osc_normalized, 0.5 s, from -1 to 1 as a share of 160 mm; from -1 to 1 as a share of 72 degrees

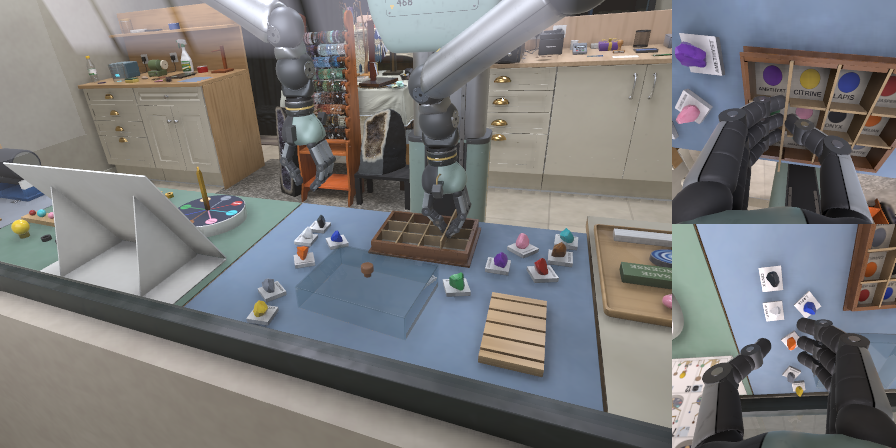R 371 -216 962, 1 0 -100, 0 100 0, 30, tips 0 -24 145, 23 23 147, 0 23 147, -23 23 147. L 313 83 853, 0 10 -99, 0 -99 -10, 0, tips 0 9 144, 23 -6 146, 0 -6 146, -23 -7 146. Base. Camera 1168 245 1310, -80 -40 -45, -41 91 -9

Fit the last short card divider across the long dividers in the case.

[0.000, 0.000, 0.000, 0.000, 0.000, 0.000, 0.52, 0.000, 0.000, 0.000, 0.000, 0.000, 0.000, 0.000, 0.000, 0.000, 0.000, 0.000, 0.000, -0.002, -0.008, -0.009, 0.001, 0.002, 0.015, 0.99, 0.000, 0.007, 0.004, 0.000, -0.008, 0.006, 0.000, 0.000, 0.000, 0.000, 0.000, 0.000, 0.000, 0.000, 0.000]
